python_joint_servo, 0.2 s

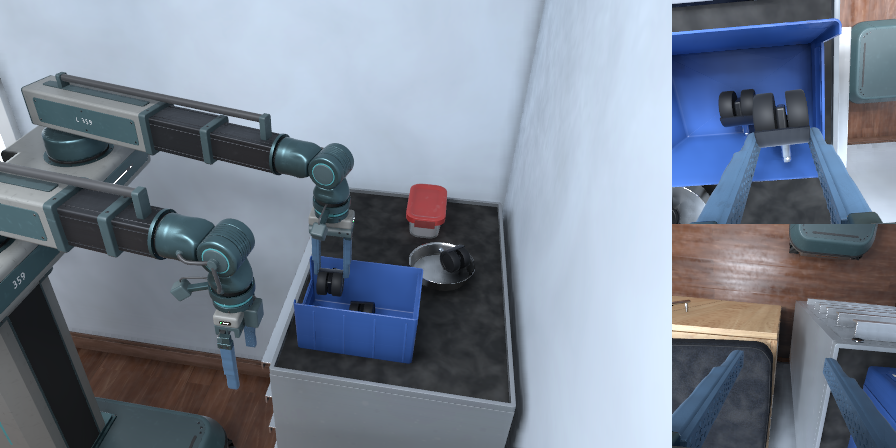R joints 8 67 48 0 -90 -8, 562 -238 132, 0 0 -100, 0 100 0, 80. L joints -14 115 115 0 -90 105, 662 20 132, 0 0 -100, -100 -2 0, 47. Torso joints 841. Camera 842 -841 870, -16 80 -58, 98 19 0
right.servo_j([0.132, 0.067, 0.048, 0.000, -1.572, -0.132])
right.gripper.move(0.080)
left.servo_j([-0.240, 0.115, 0.115, -0.001, -1.573, 1.826])
left.gripper.move(0.047)
torso.move(0.841)

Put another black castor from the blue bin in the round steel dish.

left.servo_j([-0.239, 0.108, 0.108, 0.001, -1.475, 1.851])
left.gripper.move(0.037)
torso.move(0.842)
